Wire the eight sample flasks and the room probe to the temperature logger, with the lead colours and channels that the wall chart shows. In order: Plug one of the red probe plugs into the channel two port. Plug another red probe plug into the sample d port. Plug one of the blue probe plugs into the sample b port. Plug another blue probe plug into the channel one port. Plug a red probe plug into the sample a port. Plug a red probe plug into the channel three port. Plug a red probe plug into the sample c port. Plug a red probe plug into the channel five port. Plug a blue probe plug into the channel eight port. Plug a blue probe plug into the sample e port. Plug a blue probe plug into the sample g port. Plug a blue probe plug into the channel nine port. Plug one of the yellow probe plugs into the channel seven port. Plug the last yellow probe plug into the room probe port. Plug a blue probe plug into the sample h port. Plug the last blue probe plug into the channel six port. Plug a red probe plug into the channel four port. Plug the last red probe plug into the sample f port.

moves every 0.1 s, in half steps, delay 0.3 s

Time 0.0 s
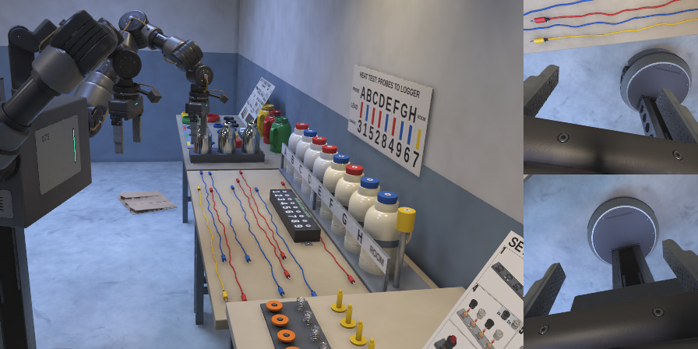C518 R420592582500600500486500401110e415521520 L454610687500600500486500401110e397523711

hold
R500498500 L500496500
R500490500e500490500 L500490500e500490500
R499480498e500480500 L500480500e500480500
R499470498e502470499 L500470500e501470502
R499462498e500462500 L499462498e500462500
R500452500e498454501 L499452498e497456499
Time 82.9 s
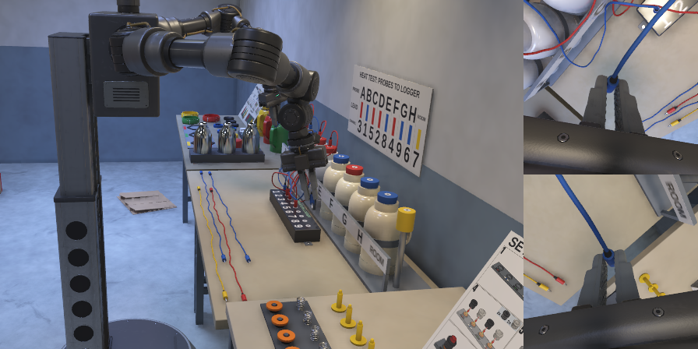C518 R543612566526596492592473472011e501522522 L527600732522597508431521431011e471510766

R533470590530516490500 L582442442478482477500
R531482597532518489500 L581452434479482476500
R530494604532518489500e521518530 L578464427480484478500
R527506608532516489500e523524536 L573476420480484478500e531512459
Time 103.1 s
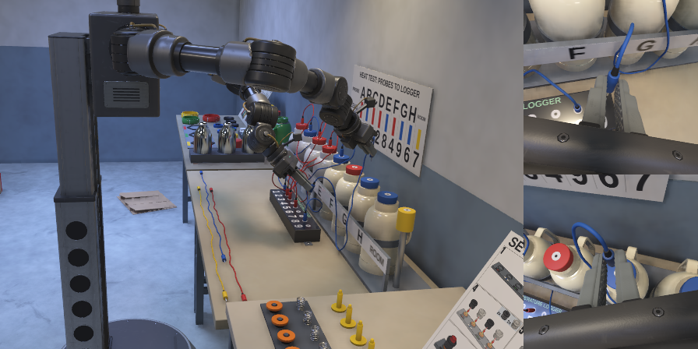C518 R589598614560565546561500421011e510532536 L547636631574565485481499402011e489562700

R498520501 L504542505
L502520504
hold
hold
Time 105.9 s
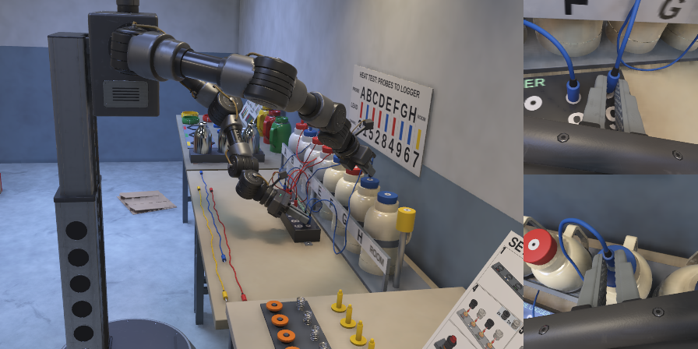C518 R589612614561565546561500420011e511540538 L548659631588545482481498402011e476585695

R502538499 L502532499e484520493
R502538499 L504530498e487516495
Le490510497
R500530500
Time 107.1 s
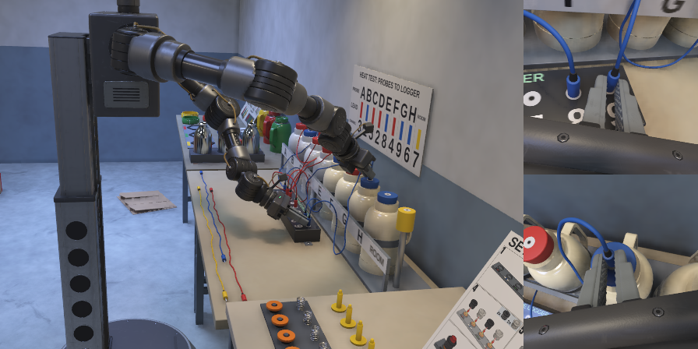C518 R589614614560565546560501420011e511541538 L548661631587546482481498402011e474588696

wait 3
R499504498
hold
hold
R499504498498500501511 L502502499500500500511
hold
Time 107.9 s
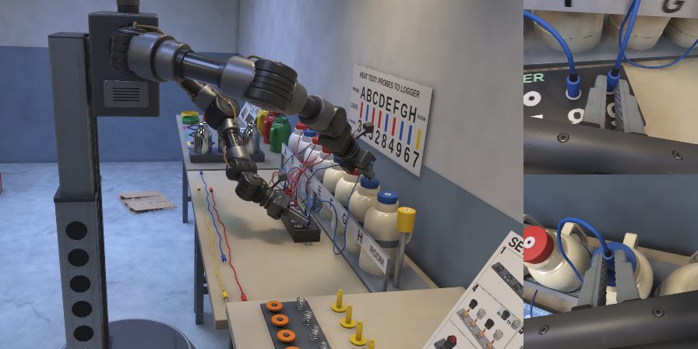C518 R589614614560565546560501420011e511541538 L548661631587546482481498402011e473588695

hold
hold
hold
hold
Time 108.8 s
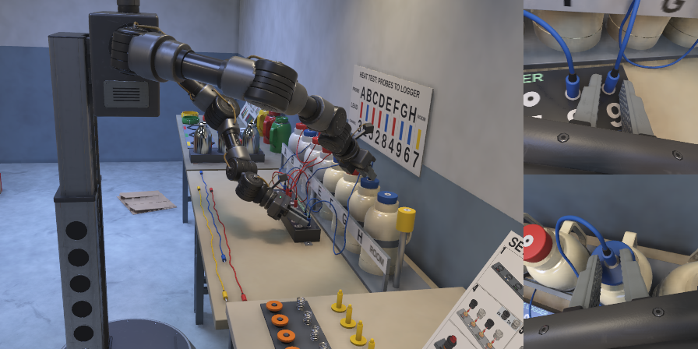C518 R589614613560566546560501420022e510540537 L548661631587546482481498402022e474588697

R457456468e473468450 L421458517
R457460468498500501500e475464454 L423462527503504503500
R457472468494498502500 L426466541507508508500
R458484465491496504500 L427472560512514513500
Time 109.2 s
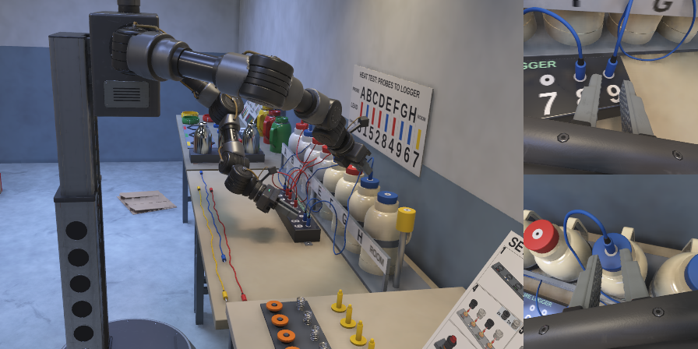C518 R582606608560565546560500420022e506535528 L535654634587546482481498402022e478583706

R456490466489494505500 L430476576514518518500e515446589
R451498464485492506520 L431482585517520521520e492464613
R449502460483492507500 L431482585520522522500e469486630
R445508456481492508500 L431486585520522522500e452498636
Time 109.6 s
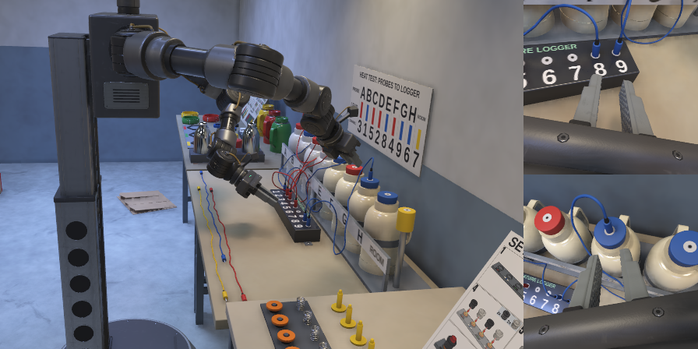C518 R573601601558568544562498421022e500529520 L519647644582553479473502404022e483574720

R445510456481490508500 L434488581518522523500e443500625
R445512451480488508500 L435492579518520523500e442498606
R447516450480488510500 L440494574518518523500e459488573
R444520447480488510500 L443498571520518522500e484472545
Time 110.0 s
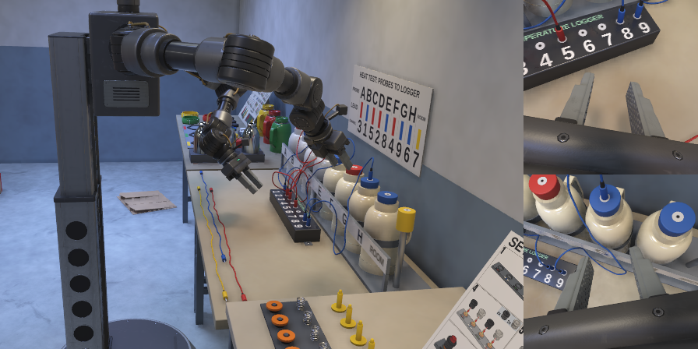C518 R562602592553576538567491426042e495526514 L504644662568569475458510410042e474571747

R439528441477488512500 L442504576521518524500e506452526
R432534435473484513500 L441510578524516527500
R430540434471482514500 L443516577525514529500
R428544435471482514500 L450518572524514527500
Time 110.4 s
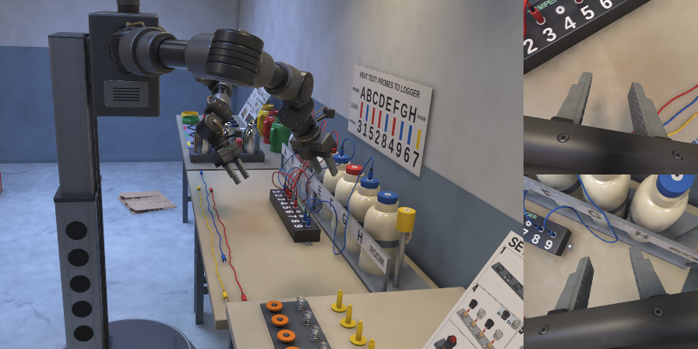C518 R550605581544584531574486434042e490524509 L491642677554581477444514418042e469566759

R429550436469482515500 L452522567524514527500
R432552439469482515500 L455524559524512527500
R435556442467480516500 L460526555524512527500
R439558445467480516500 L463526552526512526500e524484475
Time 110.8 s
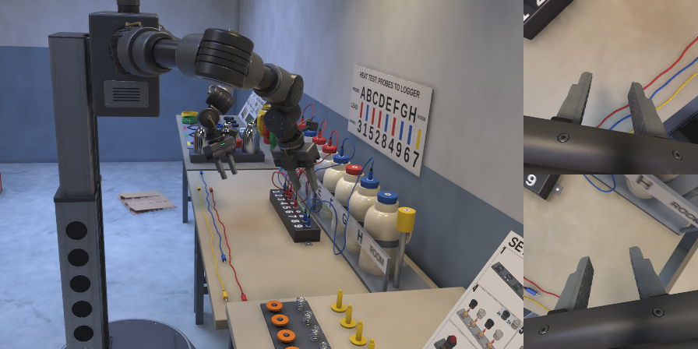C518 R535614567532593518583481447042e486525505 L480645692535593486432515428042e472558761

R441560451467482514500 L464528549525510524500e524490469
R442560453467484514500e527532524 L465528547525510524500
R441560457467484514500 L465528547525510524500
R444560463469482513500 L467526546527510524500
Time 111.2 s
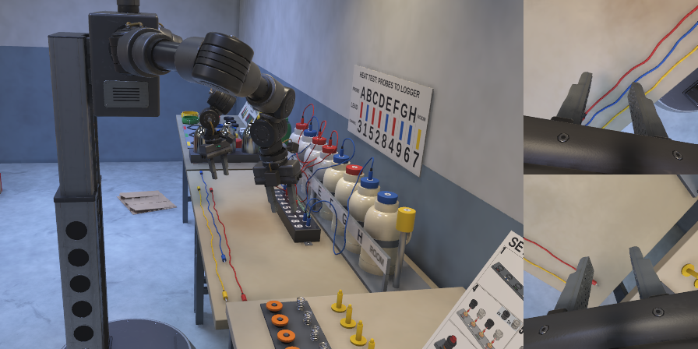C518 R521626555521598499591480465042e488528507 L471650703517599500424513437042e476555757

R447562466469482513500 L467526546527510524500e523506452
R448562469467484514500 L467526546527512524500
R450560473467486514500 L467524546529512523500
R452560477466486512500 L465522547529512523500
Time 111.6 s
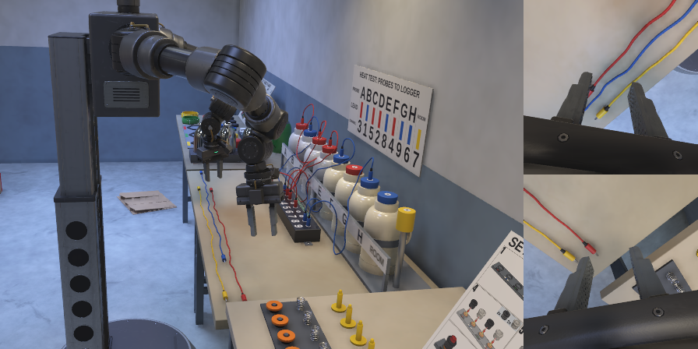C518 R509639547513597478597483481042e495536515 L464656713501598517417510445042e480556749

R452560478466486512500 L466520549531512524500
R454558482466486512500 L466520549531512524500e511530443
R458554487469488513500 L467518546530510520500e509528442
R461550490472490511500e514574592 L468516543527510519500e507528443
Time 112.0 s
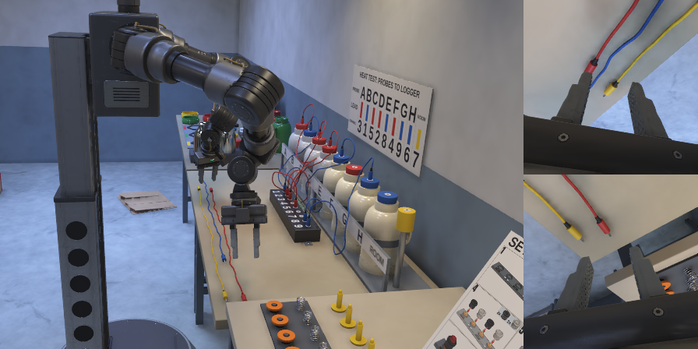C518 R498652541508589456599489496042e505550531 L457661723487592538411506454042e482562740

R471538492479492506500e510554576 L477510533521508515500e504520453
R481524495484494504500e506534556 L485506521515506509500e505512465
R490510497 L492502512e502504480
L497500503503500503500e501502493
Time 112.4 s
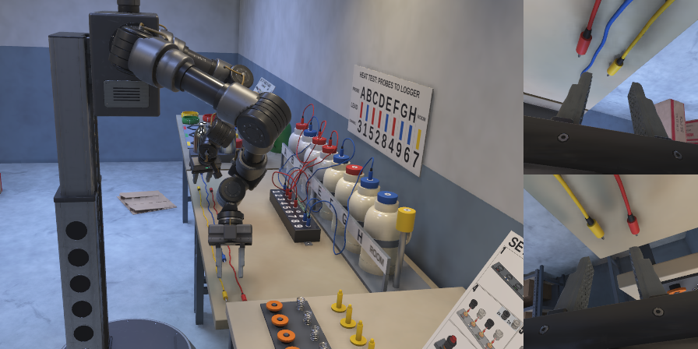C518 R490664538505579438600498505042e509565550 L450665733478579557408501462042e484567729

L500498500501500502500
hold
hold
hold
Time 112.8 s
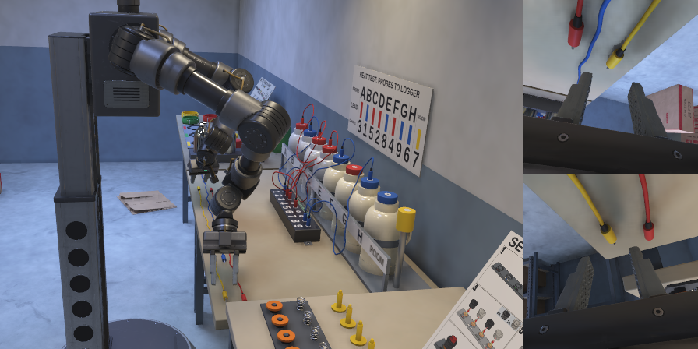C518 R488666537505575435600500507042e509567553 L449665735476575561407500463042e484568726

hold
R500498500
hold
hold
hold
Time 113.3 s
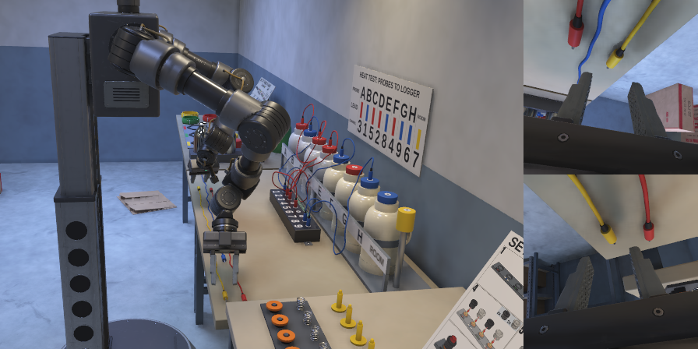C518 R488665538505576435600500507042e509567553 L449665735476575561407500464042e484568726

R500506500500500500477 L500506500500500500478
R502512499 L500512500
R502518499 L499518498
R502522499500498500482 L499522498500500500474
R500524500 L499524498
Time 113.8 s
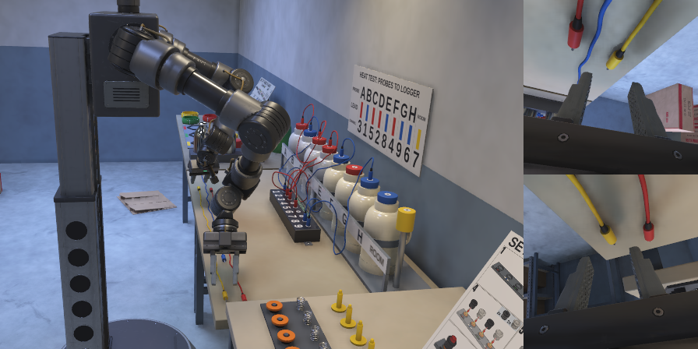C518 R488667537505576435600500507034e509568553 L449667735476575561407500464041e484569726

R500522500 L500524500
R500516500 L500518500
R500512500 L500510500
L500504500
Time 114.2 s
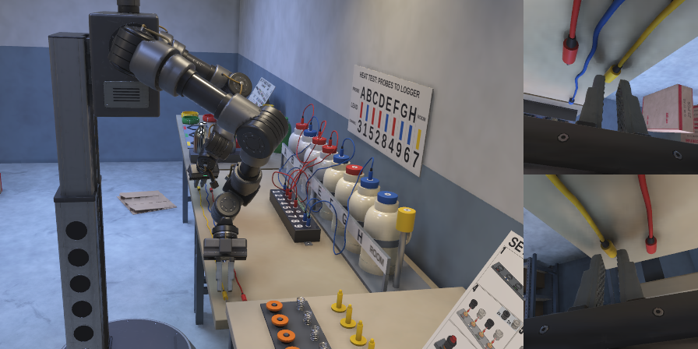C518 R489671537506576435600500508016e507571554 L449671735476575561407500464015e482572725

hold
L500500500
R500498500500500500485 L500500500500500500485
hold
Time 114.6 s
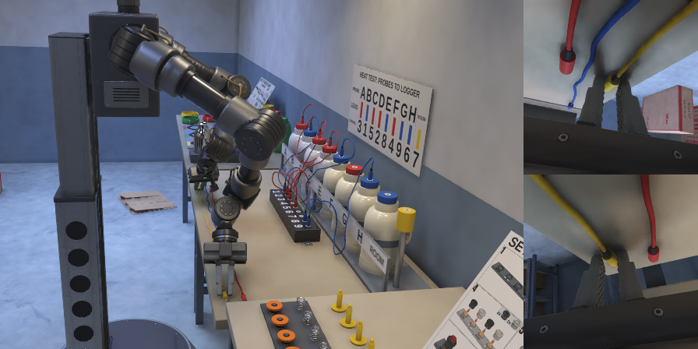C518 R489673537506576435600500508016e507572554 L449673734476575561407500464015e482573725

hold
hold
hold
hold
R506490500504504498500 L506490493497496497500
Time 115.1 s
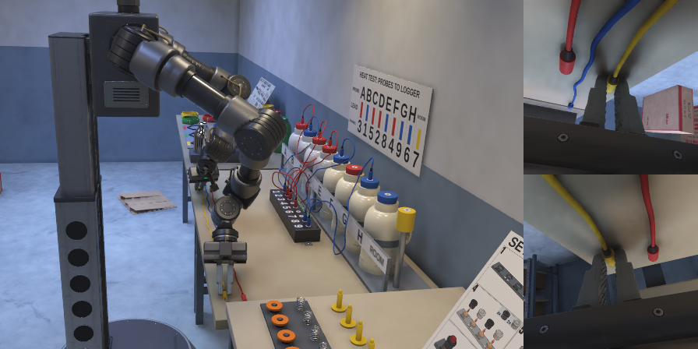C518 R489673537506576435600500508011e507572554 L449673734476575561407500464011e482573725

R514474498509506496500 L515476485493494494500
R530450499519510492500 L531456474487490490500
R544432497526516489500e504402414 L542440465483484485500
R553422498530518490500e485392389 L551432460480482482500
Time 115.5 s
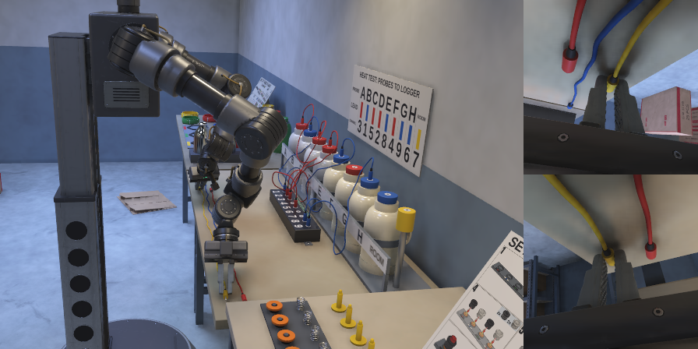C518 R490670537505577437600498506011e508569551 L450671733476577559408501462011e483571726

R557418496532518489500e458404377 L555430456480482482500
R562418494531518487500 L557430455479482480500
R566418492531518485500 L562430455479482480500e508414536
R569420495531518485500 L564434456479482480500
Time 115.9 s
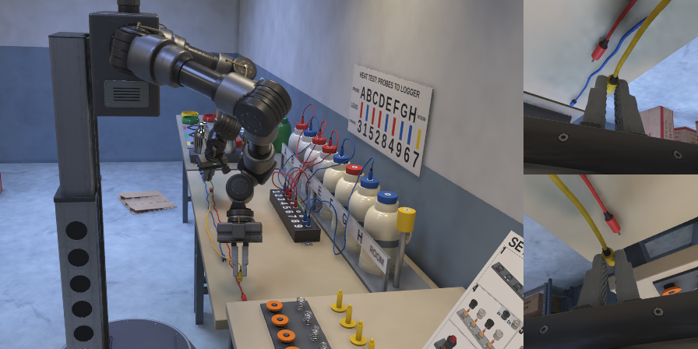C518 R501654537505588453599491493011e504548529 L461657725480587545413506450011e487554734

R572420496531518485500 L566436456481484480500
R576422495531518487500 L567438457481484480500
R578424494531518487500 L571440456481484480500
R582426494531518485500 L574442454482484477500
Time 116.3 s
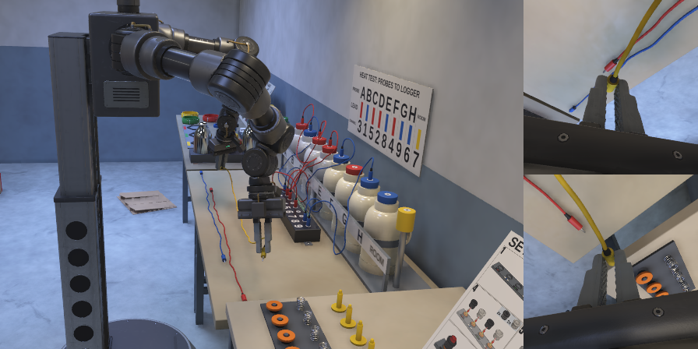C518 R516637536510596474596484476011e491533510 L474642715489595529422510439011e488538740

R583428496531518485500 L576444454484484476500
R586428495531518485500 L578446453482486477500e496456506
R587430497531518485500 L581450454481486475500e496462502
R591432500530518483500e491484495 L584454451482486473500
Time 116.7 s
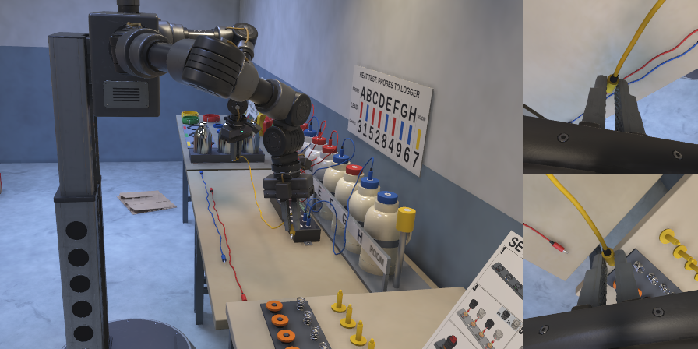C518 R533621534518598495590482460011e480527501 L490630705502599516432513428011e487527744

R594434503532518483500 L585456450482484473500
R597436504532516483500 L588460447480484473500
R595442504531516485500 L589468444480486473500
R597444510531516485500 L590472441482486471500
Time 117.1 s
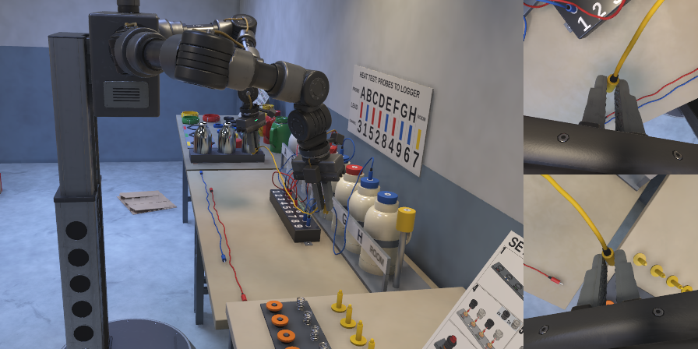C518 R552606534529595514581483444011e478524500 L508619695519598504442515420011e487520743

R595450515531516485500 L590480439481484469500
R590458519530516483500 L588488436481484469500e513520469
R583466524528516484500 L586496435481484469500e515530463
R576474532527514487500 L581506430481484469500e513540458
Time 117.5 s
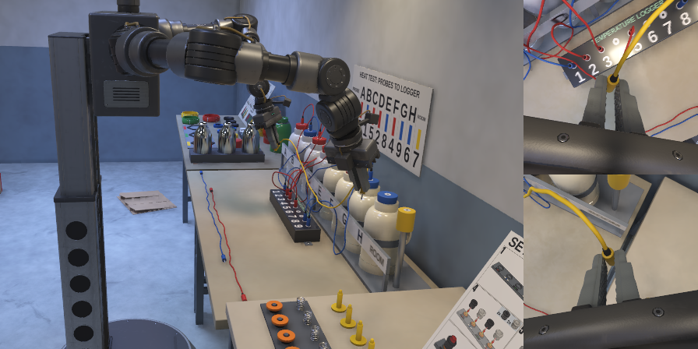C518 R572595536541586531573489432011e483523504 L527613682539592494455513412011e488521740

R566484540523512488500 L575516430479484470500e514552460
R556494548521512489500 L568526429479482470500e511566454
R546502555520512490500 L557536429480482472500e509572449
R535512553517508493500 L530546436484484476500e506570450
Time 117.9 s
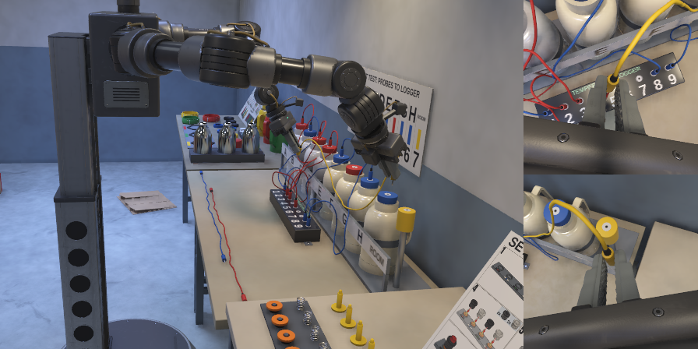C518 R589589542552574541565497424011e490526509 L544614668558580488468508405011e492529731

R526522543511506495500 L501552445486488482500e500564457
R522532528 L467558462491494489500
R517538515501502497500 L444564475
R512542508e514518518 L450576488499500498500e491552482
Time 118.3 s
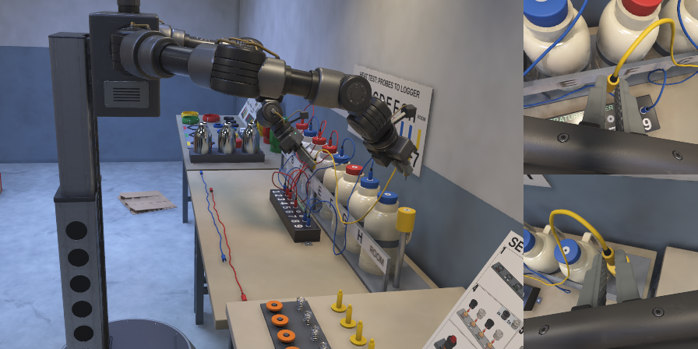C518 R597591552559566546560503420011e494531513 L552623654572568486481500402011e493543720

R508544503 L472586494e490550476
R504544500 L493592499e485558480
R501544497 L505588502e481564486
R500532500 L505568502e485548485
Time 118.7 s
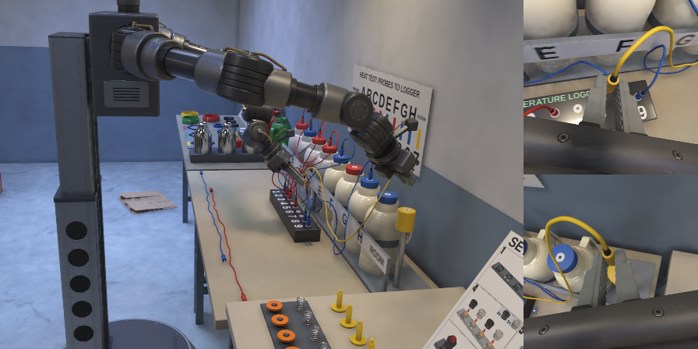C518 R600600555560565546559503419011e498536517 L543639651574565486482499402011e491554716

R499520503 L503542501
L501518502
R498502501
hold
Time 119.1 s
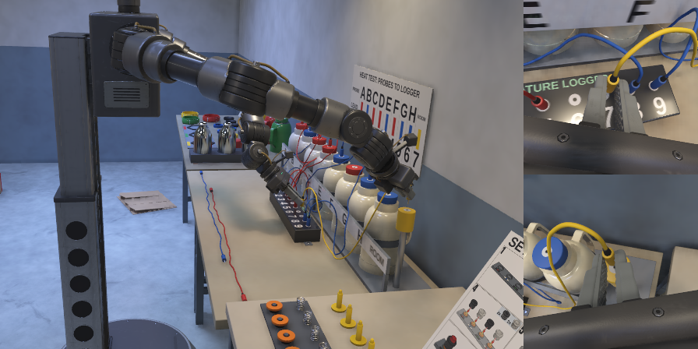C518 R601607554560565546559503419011e498540519 L544653651574565486482499402011e488564713

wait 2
L500500500
hold
L500502500
R500504500502500499500 L501506502
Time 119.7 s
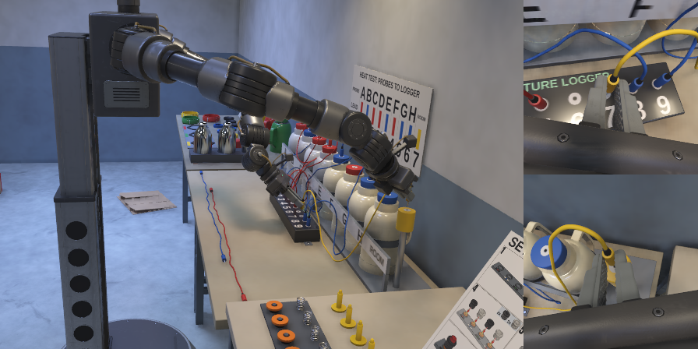C518 R601608555560565546559503419011e498540519 L544654651574566486482499402011e488565713

R501510502 L501510502e493514505
R501510502 L501510502e492520506
R501508502 L501510502e492518506
R500508500 L499510503
R500510500 L498510501
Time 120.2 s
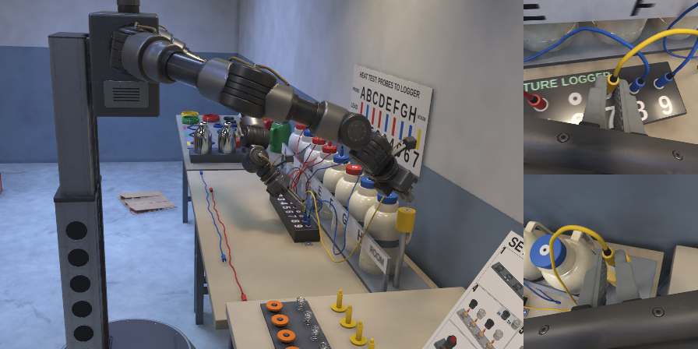C518 R601609555560565547559503419011e499541519 L545656651574566486482499402011e486567713

R500512500 L500510500
R498514501 L500512500
L498510501
R500508500 L498508501
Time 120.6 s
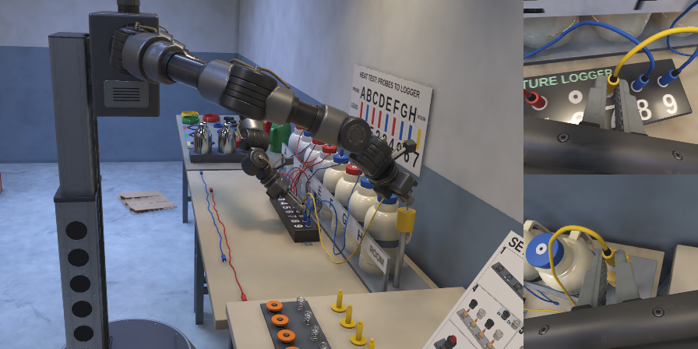C518 R601611555560565547559503419011e499543520 L545658651574565486482499402011e485569713

hold
hold
R500516500 L498514501
R500524500 L500518500
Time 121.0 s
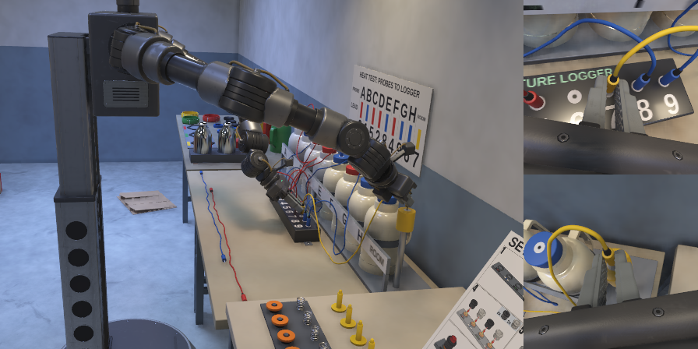C518 R601612555561564547559503419011e499543520 L545658651575565486482499402011e485570713

R500530500 L500522500
R500534500 L500528500
R501538502 L500530500e488524498
R501536502 L500526500e488524503
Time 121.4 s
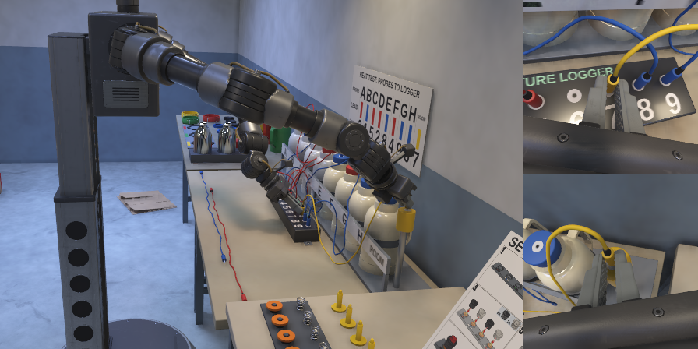C518 R601613555561564547559503419011e499545521 L545659651575564486482499402011e485571712

R500532500
R500530500
R500522500 L500516500
R500512500 L500508500
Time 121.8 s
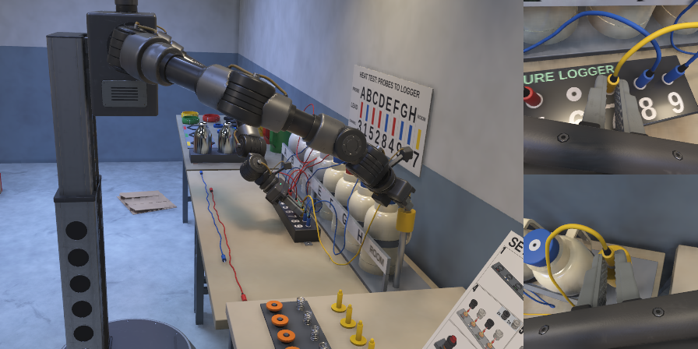C518 R601614555563562547559502419011e499546521 L545661651576563486482499402011e483574712

R500504500 L500502500
R500498500 L500498500
L500500500
R500500500
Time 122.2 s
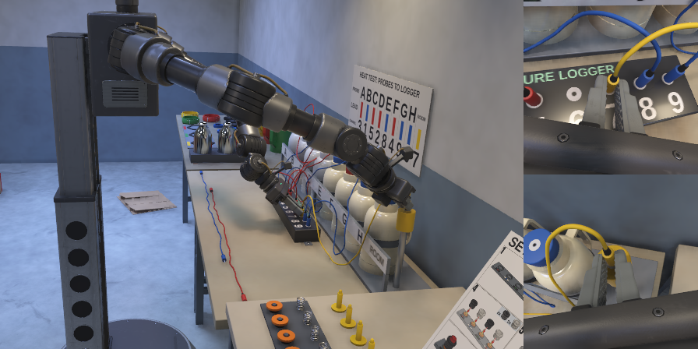C518 R601614555561564547559503419011e499545521 L545661651575564486482499402011e483574713

L500502500
hold
hold
R500502500500500500511 L500502500500500500511
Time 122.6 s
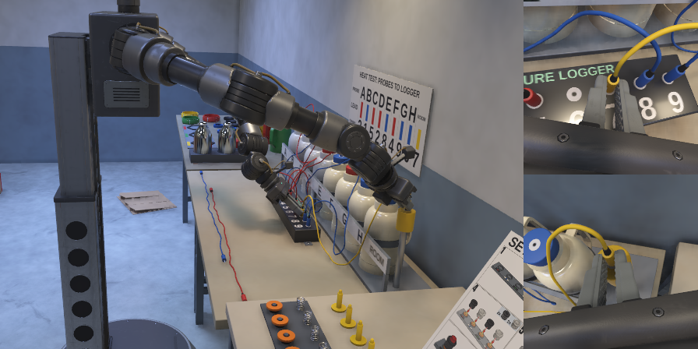C518 R601614555560565547559503419011e499545521 L545661651574565486482499402011e483573714

hold
hold
hold
hold
hold
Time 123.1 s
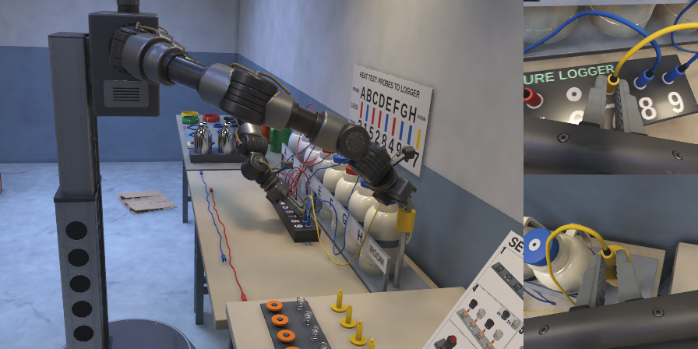C518 R601614555560565547559503419022e499545521 L545661651574565486482499402020e483574713

R496494500 L494494502
R490490496 L484486504
R481480486 L470474506
R470468475 L452458509e506478536
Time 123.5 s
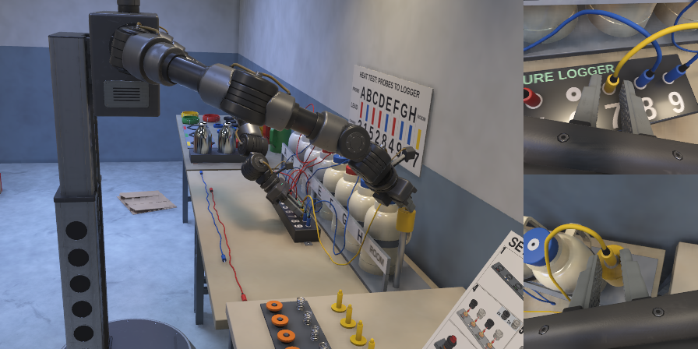C518 R601614555560565547559503419022e499544521 L545661651574565486482499402022e483573714

R461458468 L440446512e506474545
R457454468501498502500 L434442514e502478547
R461464468500494504500 L434444518502502504500e496484554
R469484472501488508500 L442448528504506505500
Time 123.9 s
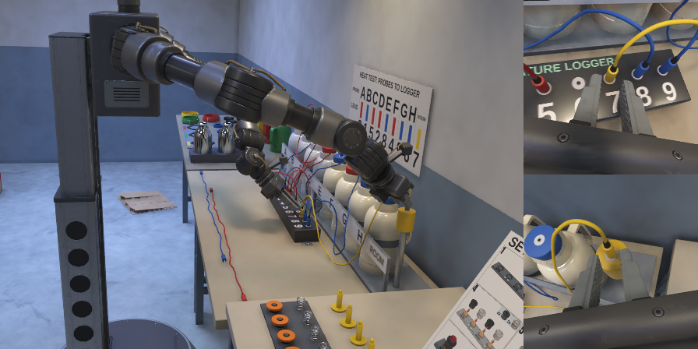C518 R596609551560565546559503419022e493540513 L537654653574565486482499402022e485569721

R475506476499480513500 L449456540507512508500
R479524476499474518500 L453466554511518511500e484480571
R478530483498468520520 L453472565514520514520e483474570
R469532489493468520500 L451476570516520517500e487466564
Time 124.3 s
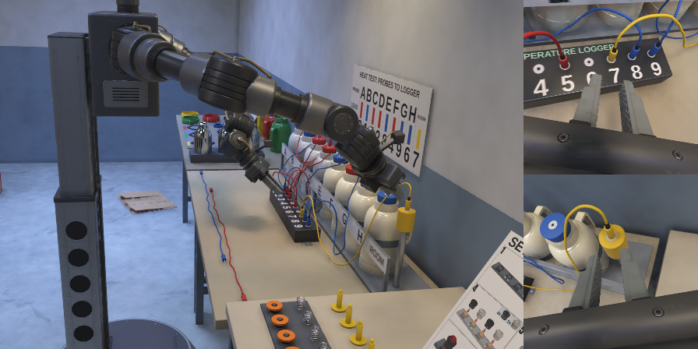C518 R588603544555567550563506423022e490536509 L523642657572567485478501402022e483566734

R462530496491468519500 L448480578518522518500e488456559
R451530503488468518500 L444486586521522520500e487452557
R444530510483470518500 L441492589522520521500e485450554
R437532515481470517500 L439498594524520522500e484450552
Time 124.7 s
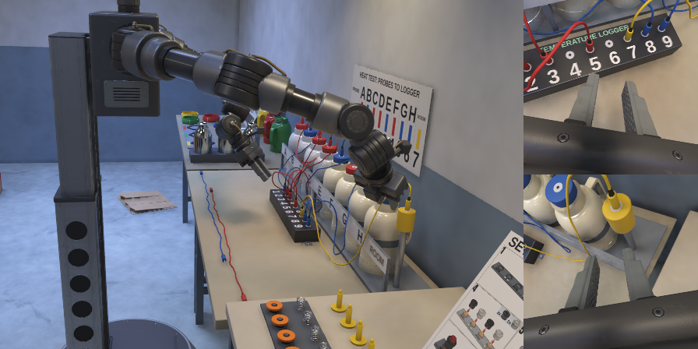C518 R583610541532575558578514439041e499535519 L513636671562576482464507407041e480558748

R433532521480470515500 L439504599526520522500e480456551
R429532527477472514500 L440508600526520522500e475462549
R425530533475474512500e497486493 L440512600525520524500e470464547
R418530538472476511500 L437518604528518525500
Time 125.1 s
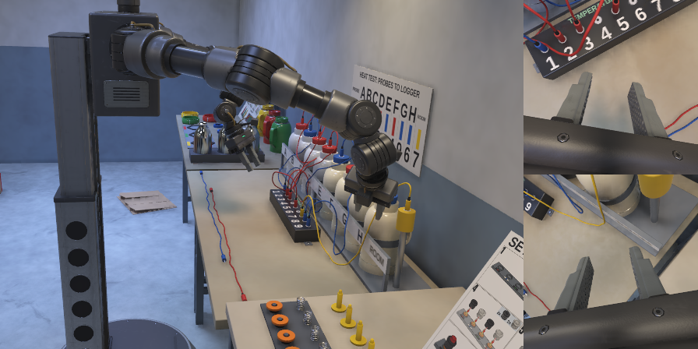C518 R570617543510584553588518456042e502531523 L501634690548587486448516416042e475549760

R417530540471476510500 L438520601527516524500
R416532543471478508500 L440522602527518524500
R414532544471480508500 L442526602527518524500
R412534549470480506500e509510511 L442530602528516525500e479494522
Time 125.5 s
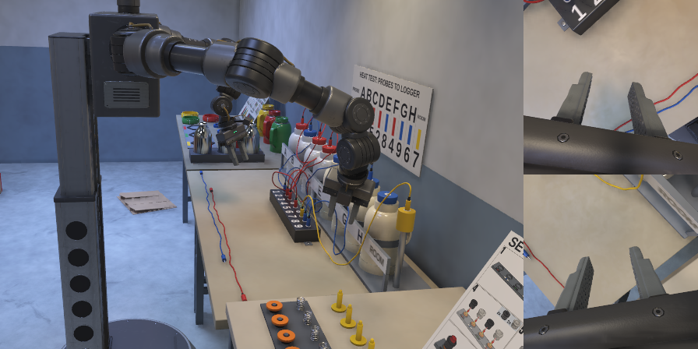C518 R554623551494593537593518469042e501528521 L488637711532595498434521428042e469543770

R415536550469480504500 L443532597528516525500e483498518
R414538548467480505500 L446530596527516524500e484502513
R415538546467482503500 L447532593526514522500
R416538548468484502500 L448534590526514522500
